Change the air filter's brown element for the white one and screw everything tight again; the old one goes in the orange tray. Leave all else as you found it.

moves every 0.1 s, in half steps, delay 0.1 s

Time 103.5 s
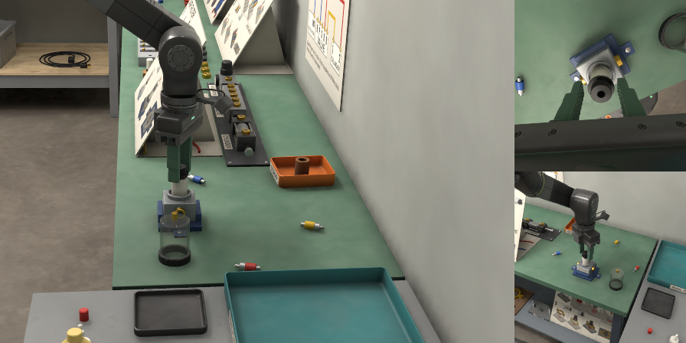C524 R469661605500600500479500402043e401540615

hold
hold
R497500501500500500460
R497500501500500500460
R498498499500500500460
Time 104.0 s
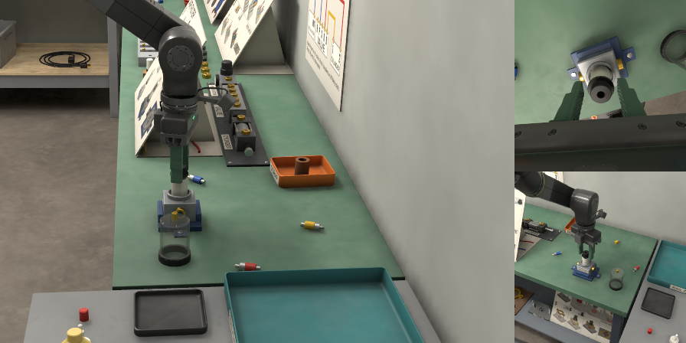C524 R469661605500600500489500401043e401540615

hold
R497498501500500500490
R497498501501500498490
R497498501501508498490
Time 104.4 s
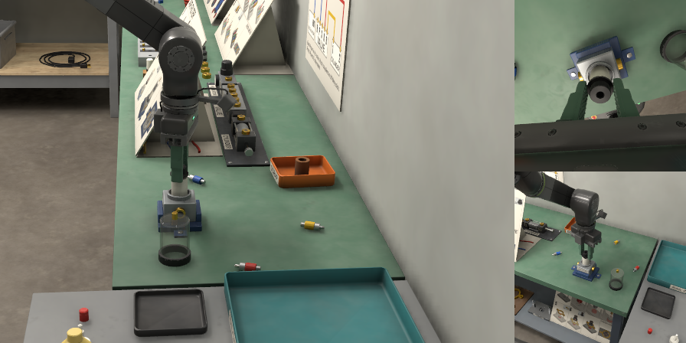C524 R469661605500600500489500401033e401540615

R497498501500544500500
R497498501500582500500
R497498501500600500500
R497498501500604500500
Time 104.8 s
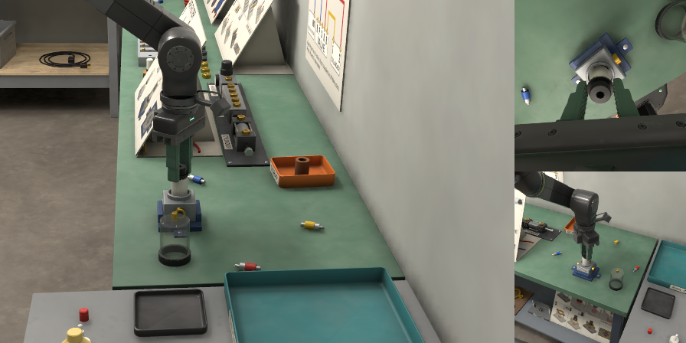C524 R469661605500600500450500413033e401540615

R499498502500604500500
R499498502500604500500
R499498502500604500500
R499498502500604500500
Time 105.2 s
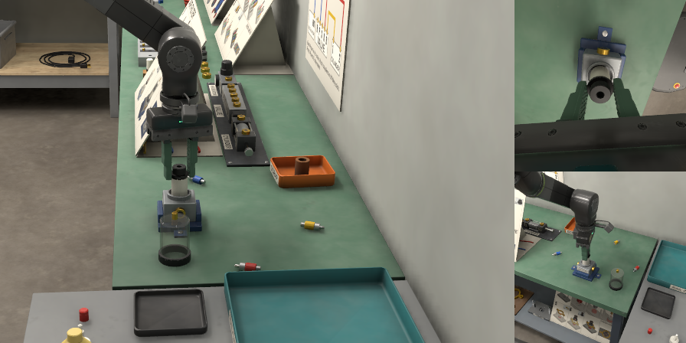C524 R469661605500600500404500473033e401540615

R499498502500604500500
R499498502500604500500
R499498502500604500500
R499498502500604500500
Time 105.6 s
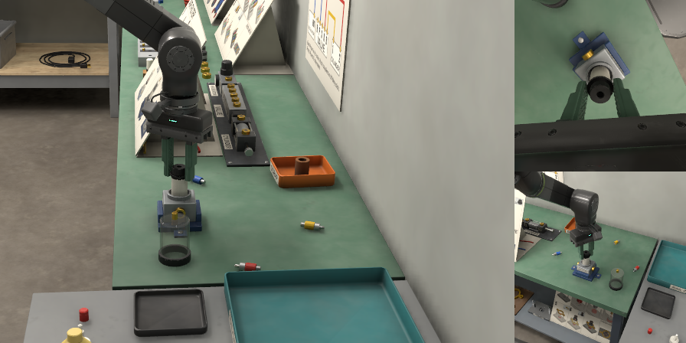C524 R469661605500600500412500548033e401540615

R499498502501604498500
R499498502501604498500
R499498502500604500500
R499498502500604500500
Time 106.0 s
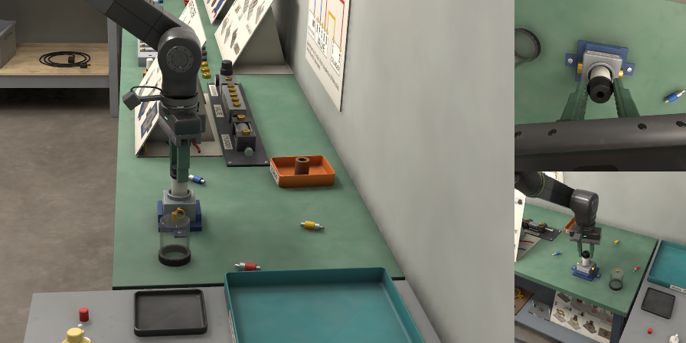C524 R469661605500600500471500596033e401540615

R499498502500604500500
R499498502500604500500
R499498502500604500500
R499498502498604499500
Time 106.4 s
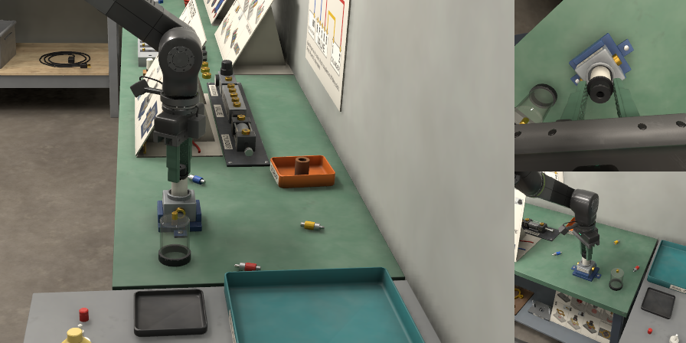C524 R469661605499600500546500589033e401540615

R499498502498604499500
R499498502500604500500
R499498502500604500500
R499498502500606500500
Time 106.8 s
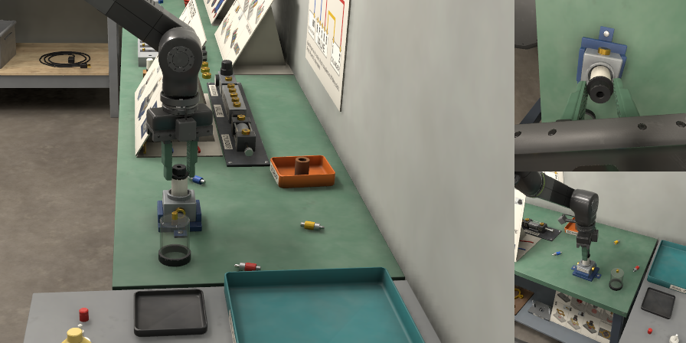C524 R469661605500600500598501521033e401540615

R499498502500606500500
R499498502500604500500
R497498501500604500500
R497498501501596498500
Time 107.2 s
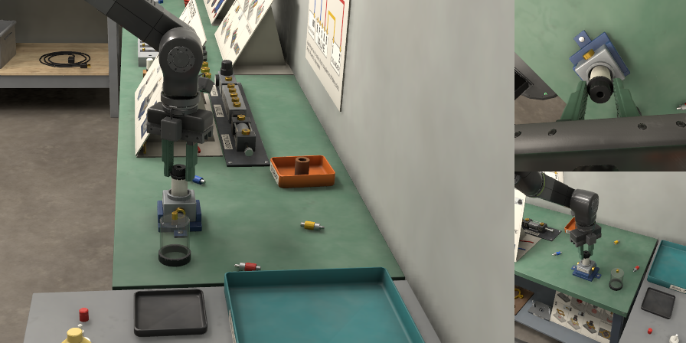C524 R469661605499600500589501455033e401540615

R497498501501560498500
R497498501500522500500
hold
hold
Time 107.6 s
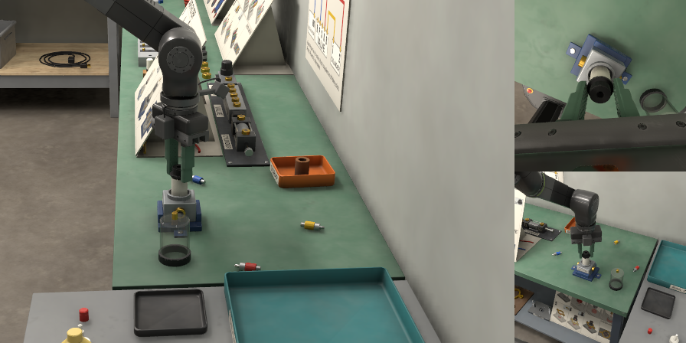C524 R469661605500600500567500426033e401540615

R497498501500500500510
hold
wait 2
R498498499500494500500
R498498499500458500500
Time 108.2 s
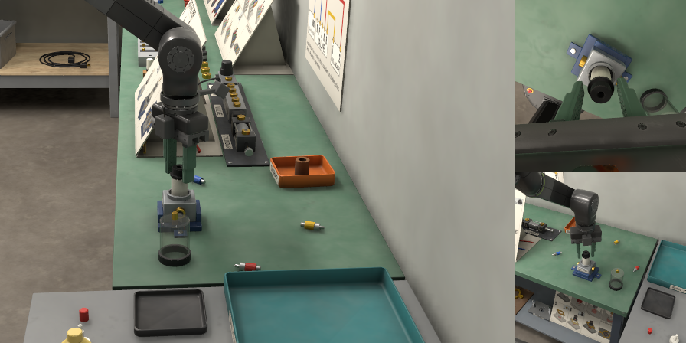C524 R469661605500600500567500426043e401540615

R498498499500418500500
R497498501500398500500
R497500501500396500500
R498500499500396500500
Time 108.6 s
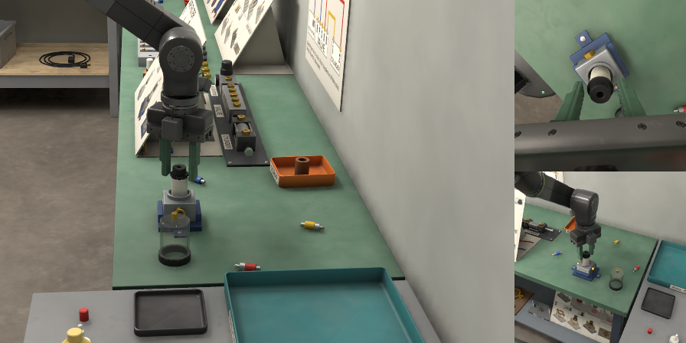C524 R469661605499600500597501477043e401540615

R498498499500396500500
R498498499501396498500
R498498499500396500500
R498498499500396500500
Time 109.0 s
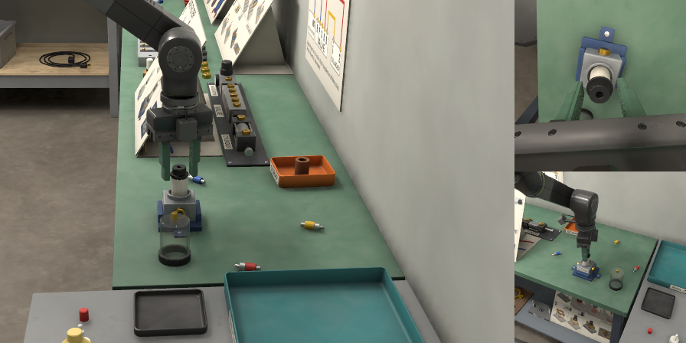C524 R469661605500600500586500551043e401540615

R497498501500396500500
R497498501500396500500
R498500499500396500500
R498500499500396500500
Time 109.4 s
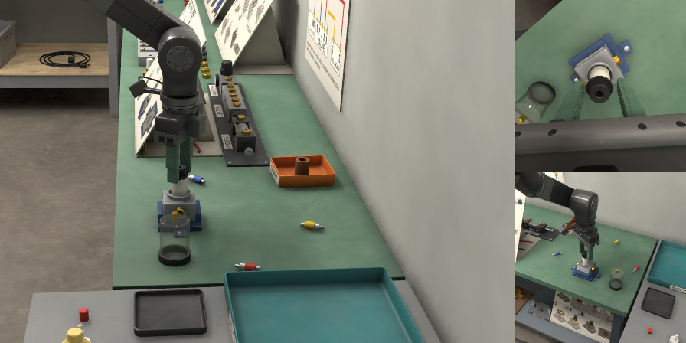C524 R469661605500600500525500597043e401540615

R498498499500396500500
R497498501500396500500
R497498501500396500500
R498498499500396500500
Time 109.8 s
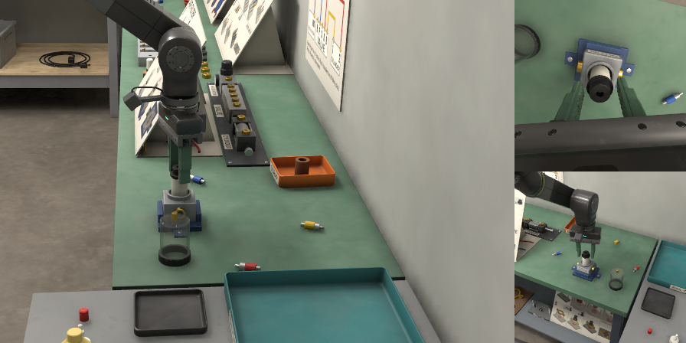C524 R469661605500600500442500581043e401540615

R498498499500396500500
R498500499500396500500
R497500501500396500500
R497498501501396498500
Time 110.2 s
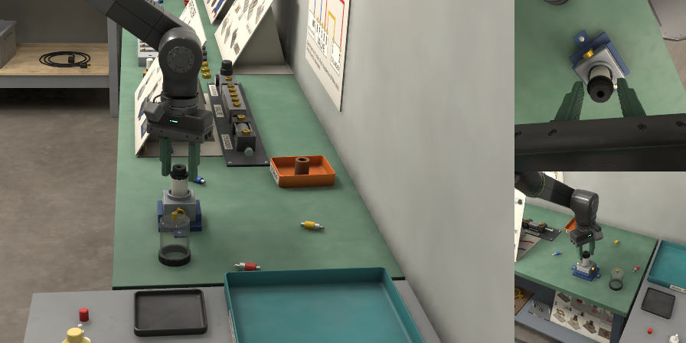C524 R469661605500600500404500527043e401540615

R497498501501396498500
R498498499500396500500
R498498499500396500500
R498498499500396500500
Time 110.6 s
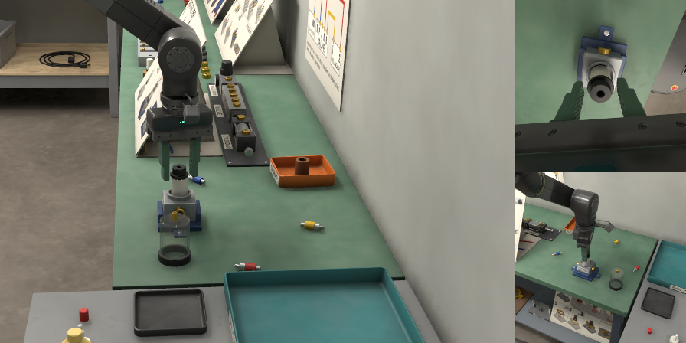C524 R469661605500600500412500452043e401540615

R498498499500396500500
R497498501501396498500
R497498501501404498500
R498498499500440500500
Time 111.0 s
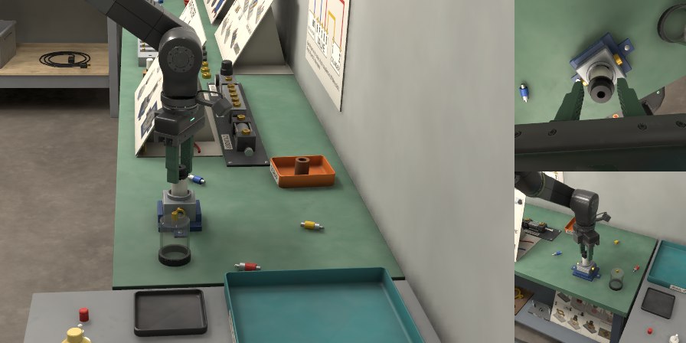C524 R469661605500600501471500404043e401540615

R498500499500478500500
hold
hold
R498498499500500500460
R498498499500500500460
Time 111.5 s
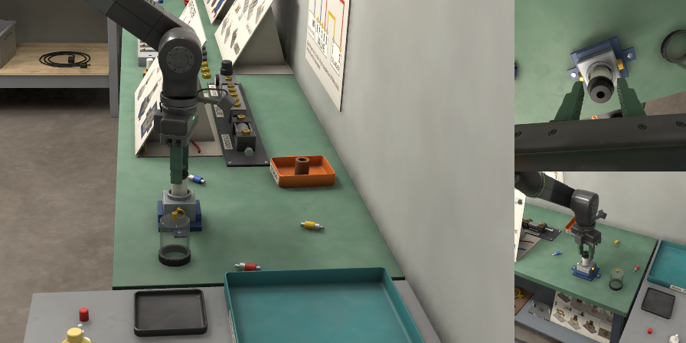C524 R469661605500600500488500401043e401540615

R497498501500500500460
R497498501500500500467
R497498501500508500500
R497498501500544500500
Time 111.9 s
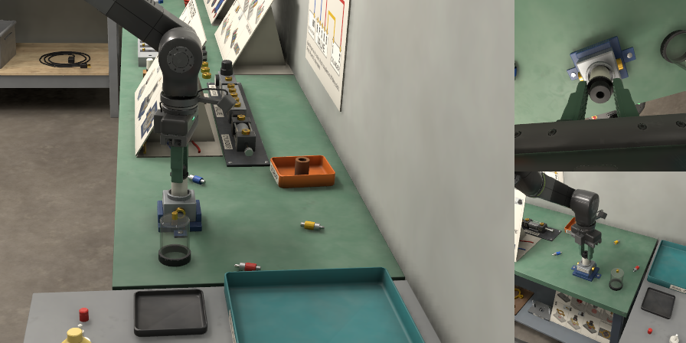C524 R469661605500600500488500401032e401540615

R497498501498582499500
R497498501498600499500
R497498501500604500500
R497498501500604500500
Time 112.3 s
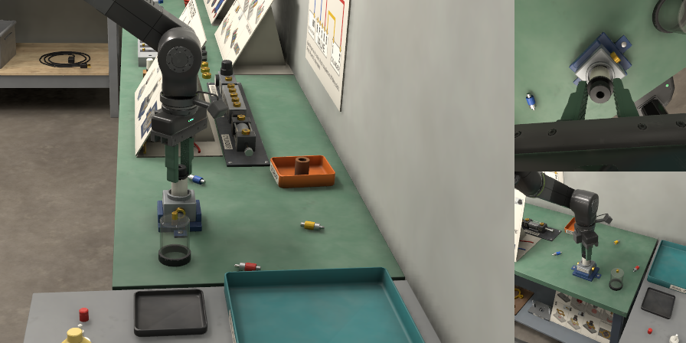C524 R469661605500600500442500419032e401540615

R499498502500604500500
R499498502500604500500
R499498502500604500500
R499498502500604500500
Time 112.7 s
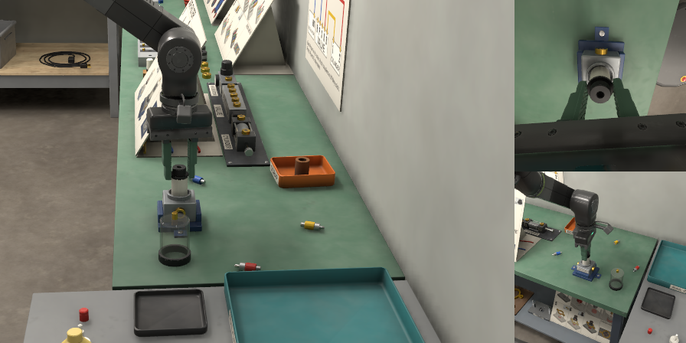C524 R469661605500600500402500483032e401540615

R499498502500604500500
R499498502500604500500
R499498502501604498500
R499498502501604498500
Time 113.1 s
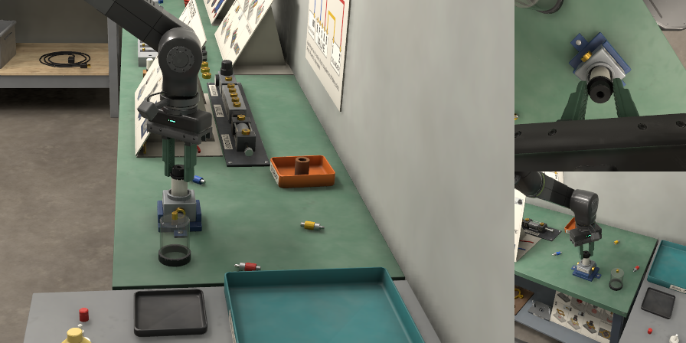C524 R469661605500600499417500557032e401540615

R499498502500604500500
R499498502500604500500
R499498502501604498500
R499498502501604498500
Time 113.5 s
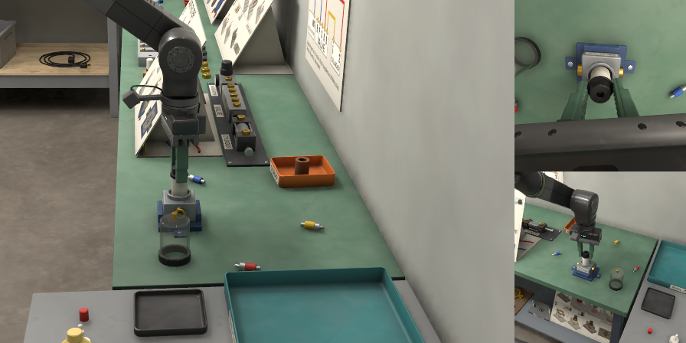C524 R469661605499600500481500598032e401540615

R499498502500604500500
R499500502500604500500
R499500502500604500500
R499500502500604500500
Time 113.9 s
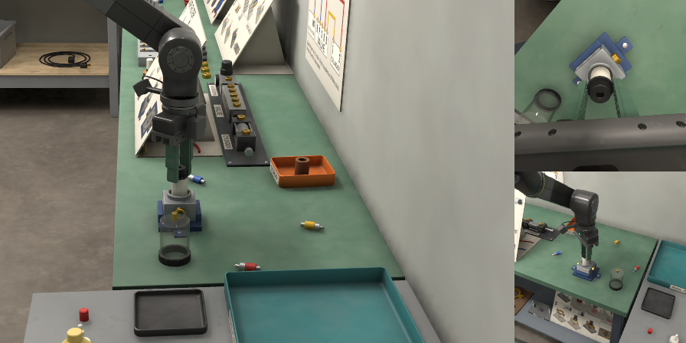C524 R469661605500600500555500584032e401540615

R499500502500606500500
R499500502500606500500
R499500502500604500500
R499500502500604500500
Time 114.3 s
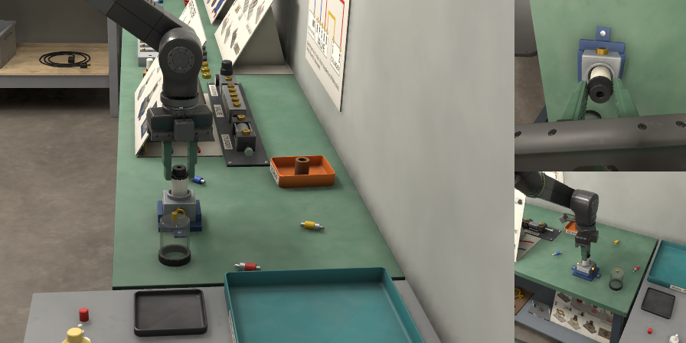C524 R469661605499600500598501521032e401540615

R499500502500604500500
R497500501500604500500
R497500501500598500500
R497500501500562500500
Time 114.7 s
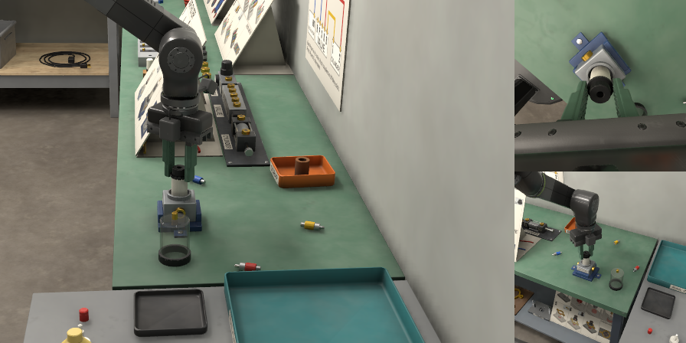C524 R469661605499600500585501447032e401540615

hold
hold
hold
R497498501500500500511
hold
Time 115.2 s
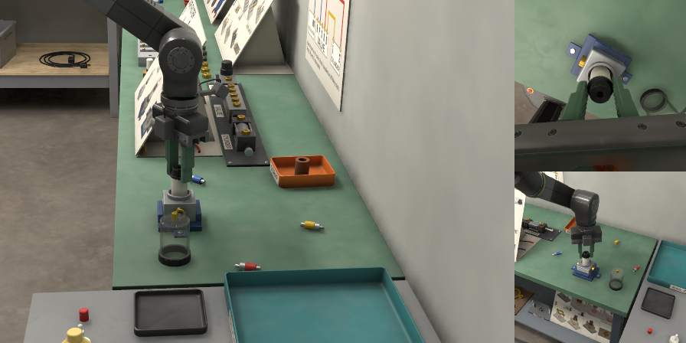C524 R469661605499600500567501426032e401540615

hold
hold
R498500499499476497500
R498500499501436498500
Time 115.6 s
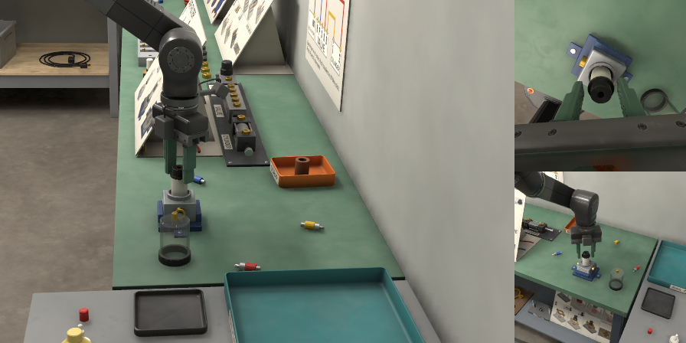C524 R469661605499600500568501427043e401540615

R498498499500406500500
R498498499500398500500
R497498501500396500500
R498498499500396500500
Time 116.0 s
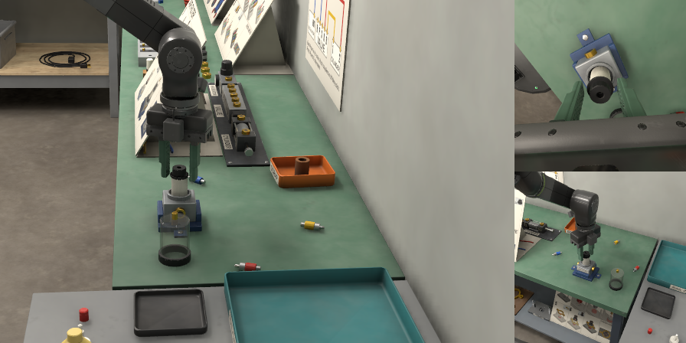C524 R469661605500600500600500496043e401540615

R498498499500396500500
R498498499500396500500
R497498501500396500500
R497498501500396500500
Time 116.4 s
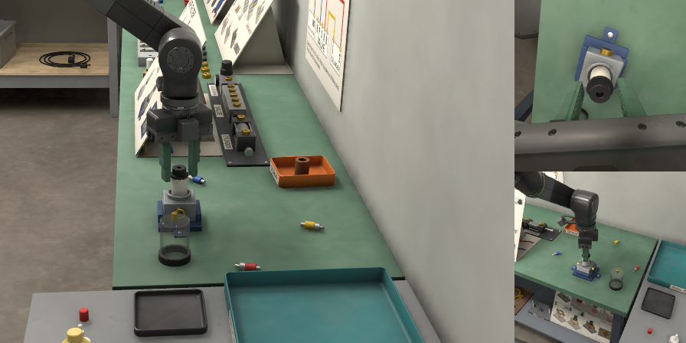C524 R469661605500600500580500559043e401540615

R498498499500396500500
R498498499500396500500
R498498499500396500500
R497498501500396500500
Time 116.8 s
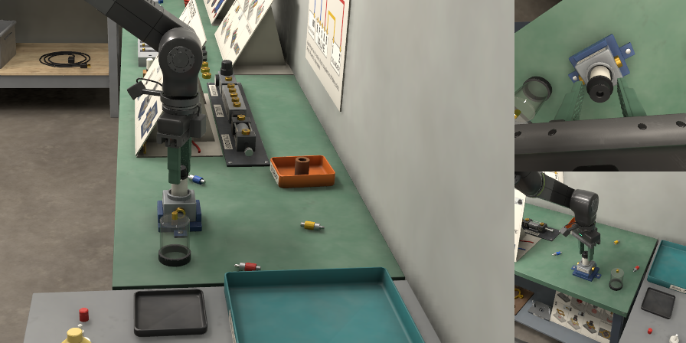C524 R469661605500600500506500600043e401540615

R497498501500396500500
R498500499500396500500
R498500499500396500500
R498498499500396500500
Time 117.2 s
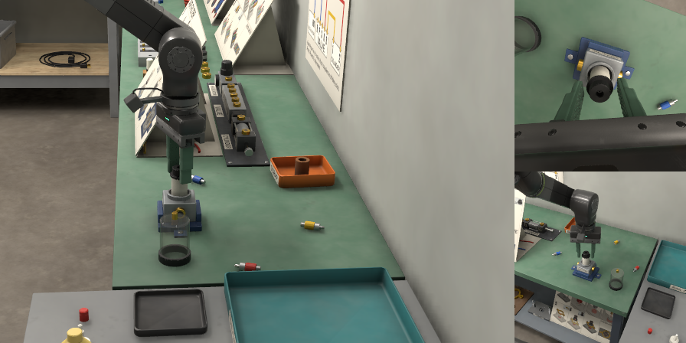C524 R469661605500600500442500582043e401540615

R497498501501396498500
R497498501501396498500
R498498499500396500500
R498498499500396500500
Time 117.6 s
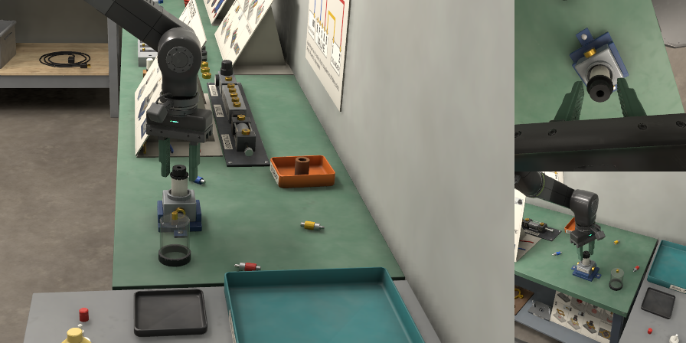C524 R469661605500600500402500518043e401540615

R498498499500396500500
R497498501500396500500
R497498501500396500500
R498498499501396498500
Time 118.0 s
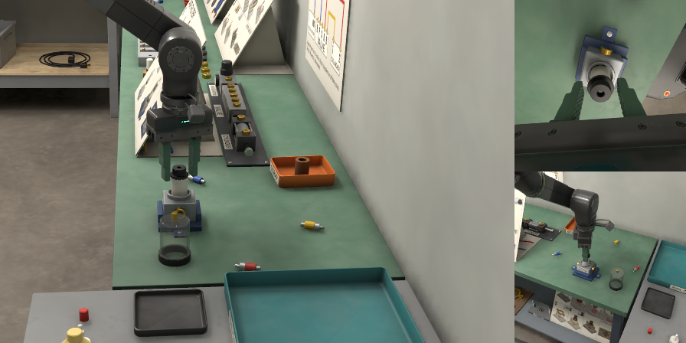C524 R469661605500600500417500444043e401540615

R498498499501396498500
R498498499500396500500
R497500501500420500500
R497500501500460500500
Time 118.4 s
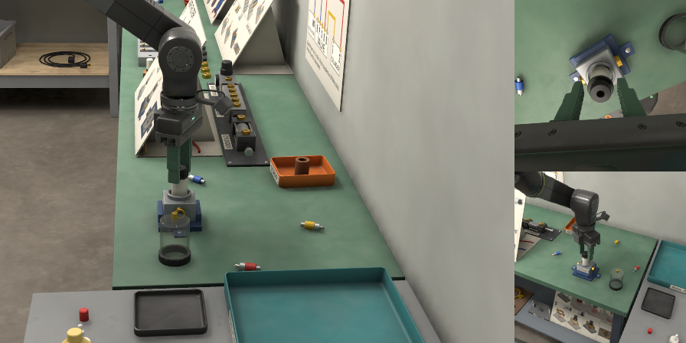C524 R469661605500600500479500402043e401540615

hold
hold
R498498499500502500460
R498498499500500500460
R498498499501500498460
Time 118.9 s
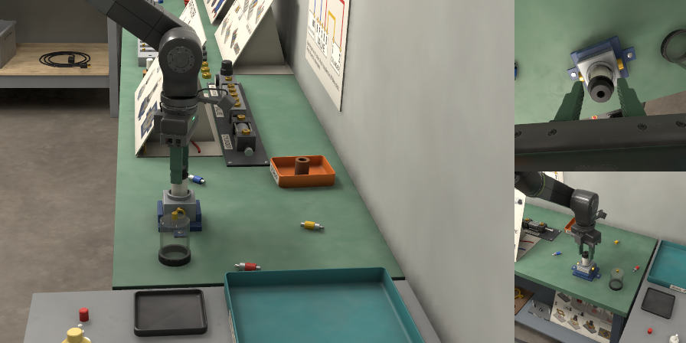C524 R469661605499600500488500401043e401540615

hold
R497498501500500500490
R497498501500500500490
R497498501500508500490
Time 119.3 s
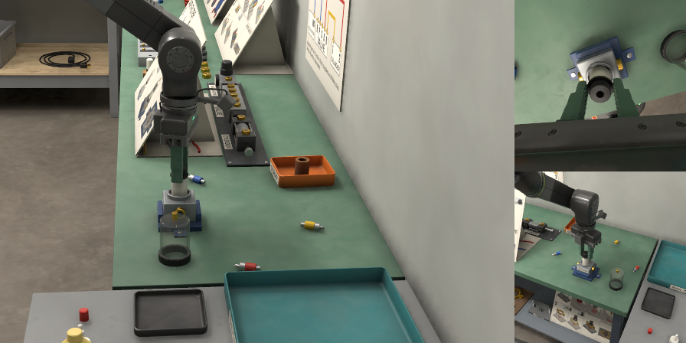C524 R469661605500600500489500401033e401540615

R497498501500544500500
R497498501500582500500
R497498501500600500500
R497498501500602500500
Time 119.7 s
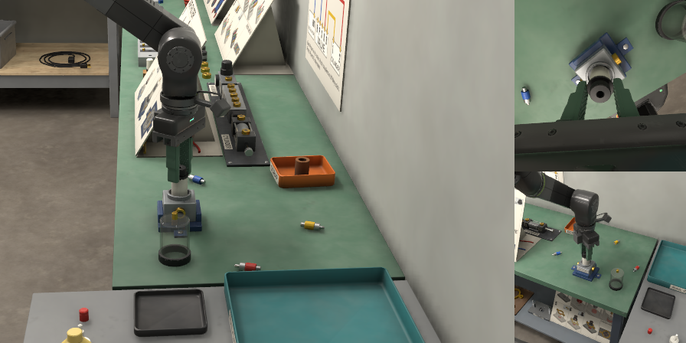C524 R469661605500600500442500419033e401540615

R499498502500604500500
R499498502500604500500
R499498502500604500500
R499498502500604500500
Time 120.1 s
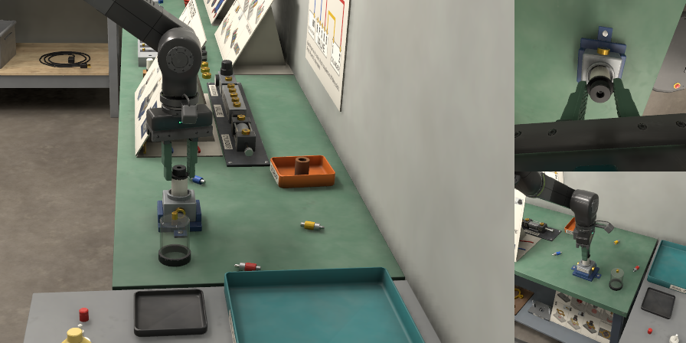C524 R469661605500600500404500473033e401540615

R499498502500604500500
R499498502500604500500
R499498502500604500500
R499498502500604500500
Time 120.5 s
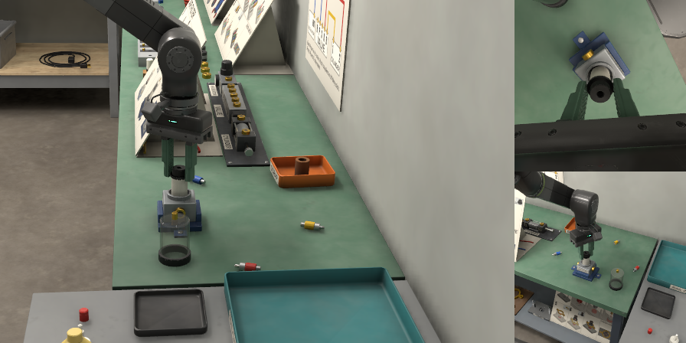C524 R469661605500600500412500548033e401540615

R499498502500604500500
R499498502500604500500
R499498502501604498500
R499498502501604498500
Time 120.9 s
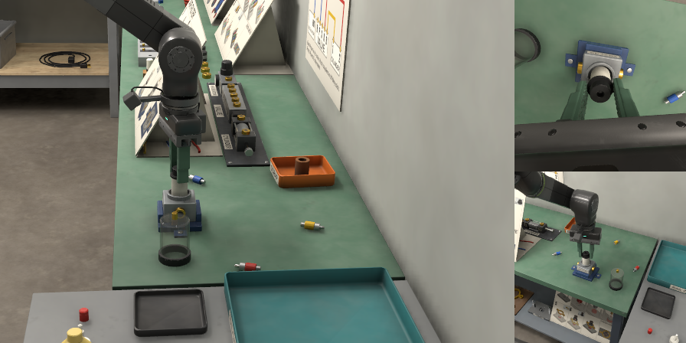C524 R469661605500600500480500598033e401540615

R499498502500604500500
R499498502500604500500
R499498502500604500500
R499498502501606498500
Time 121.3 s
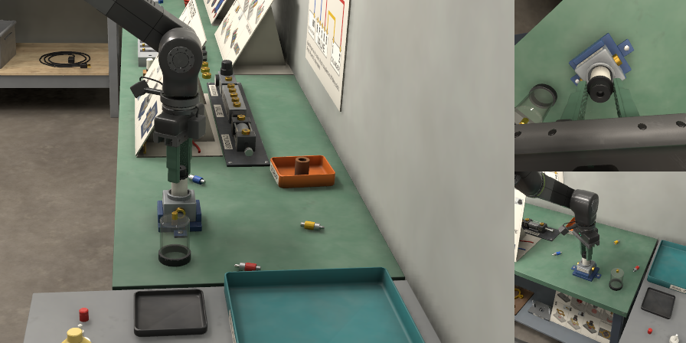C524 R469661605499600500546500589033e401540615

R499498502500606500500
R499498502500604500500
R499498502500604500500
R499498502500604500500
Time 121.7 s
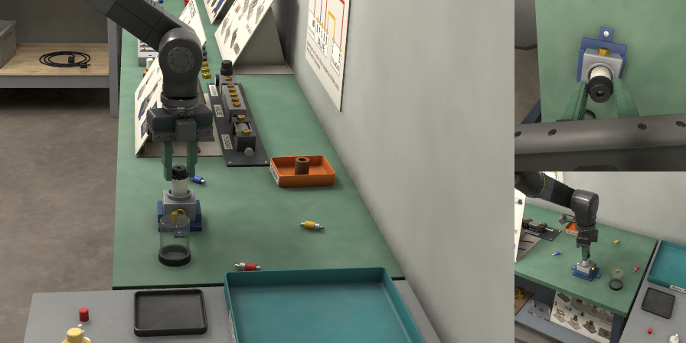C524 R469661605499600500595501530033e401540615

R499498502500604500500
R499498502500604500500
R499498502500604500500
R497498501500596500500
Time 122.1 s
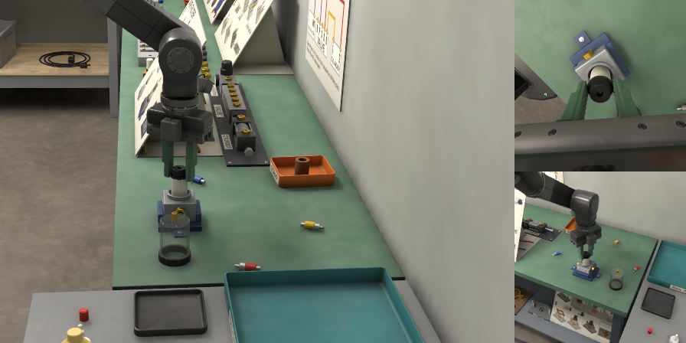C524 R469661605500600500589501455033e401540615

R497498501500562500500
hold
hold
hold
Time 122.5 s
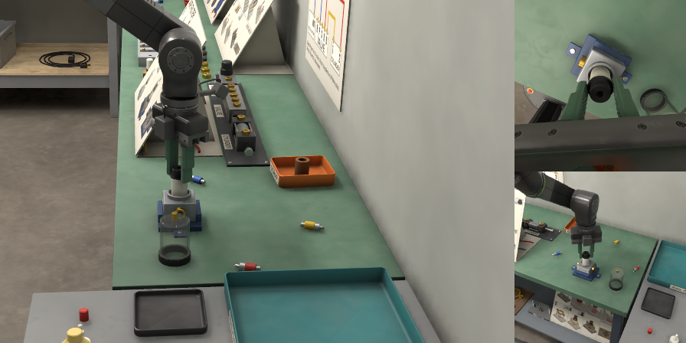C524 R469661605500600500567501426033e401540615

R497498501500500500510
hold
hold
hold
R498500499500476500500
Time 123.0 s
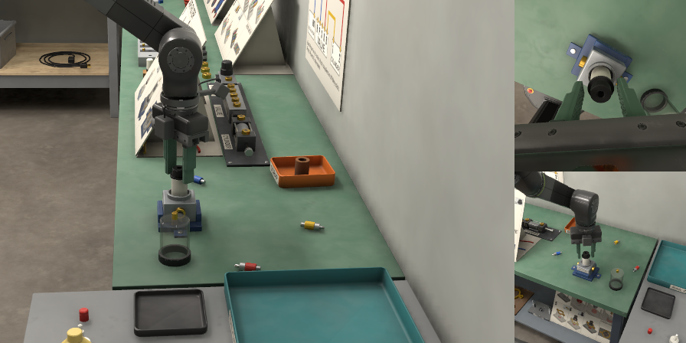C524 R469661605499600500567501426043e401540615

R498500499500436500500
R498498499501406498500
R498498499501396498500
R498498499500396500500
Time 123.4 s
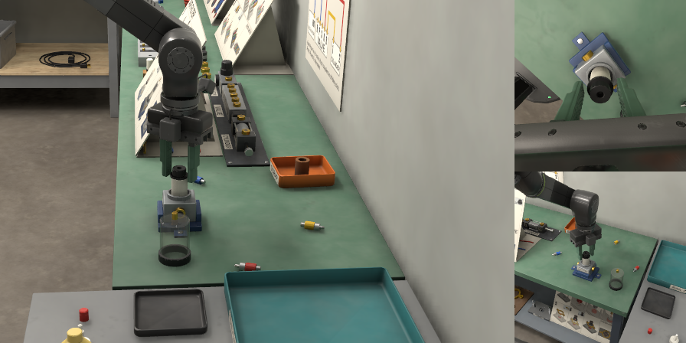C524 R469661605500600500595500467043e401540615

R497498501500396500500
R497498501500396500500
R498498499500396500500
R498500499500396500500
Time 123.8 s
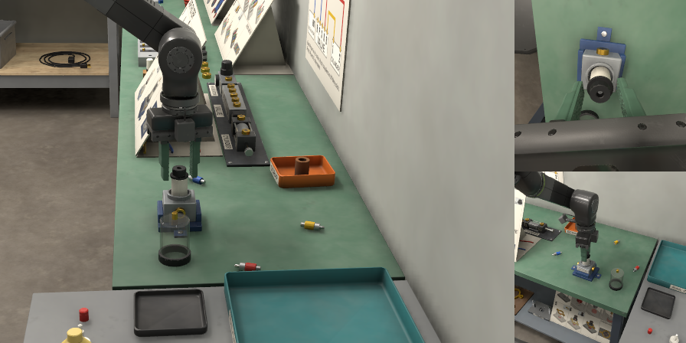C524 R469661605500600500590500543043e401540615

R498500499500396500500
R497498501500396500500
R497498501500396500500
R498498499500396500500
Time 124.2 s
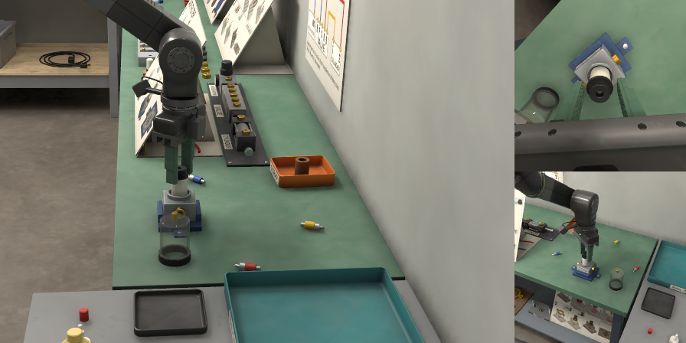C524 R469661605500600500534500594043e401540615

R498498499500396500500
R498498499501396498500
R497498501501396498500
R497498501500396500500
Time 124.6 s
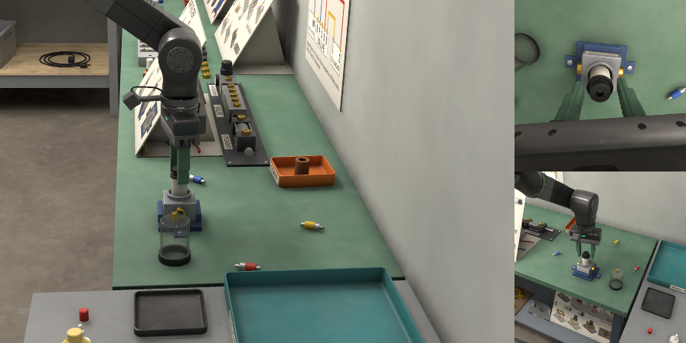C524 R469661605500600500450500587043e401540615

R498500499500396500500
R498500499500396500500
R498498499500396500500
R497498501498396499500
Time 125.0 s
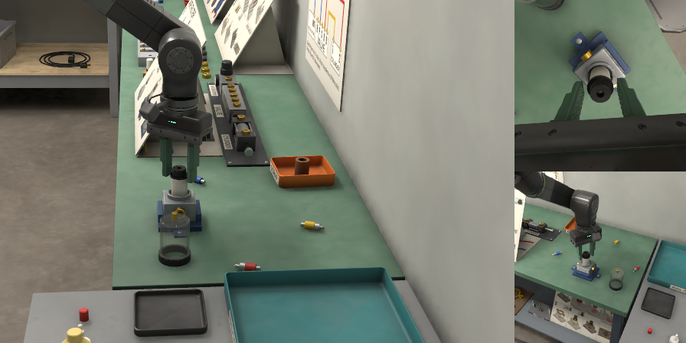C524 R469662605500600500407500536043e401540615

R497498501500396500500
R497498501500396500500
R498498499501396498500
R498498499501396498500
